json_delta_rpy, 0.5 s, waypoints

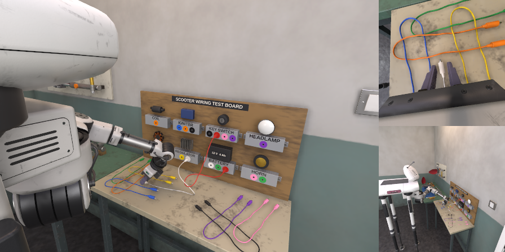R 716 213 17, -4 57 -82, 100 7 0, 26. Base. Camera 84 -361 563, 84 44 -30, 47 -88 3

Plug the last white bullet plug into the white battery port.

{"arm": {"position": {"x": -0.3, "y": -0.4, "z": -0.3}, "grip": 0.00}, "base": {"forward": 0.2, "left": 0.0, "turn_left": 0.0}}
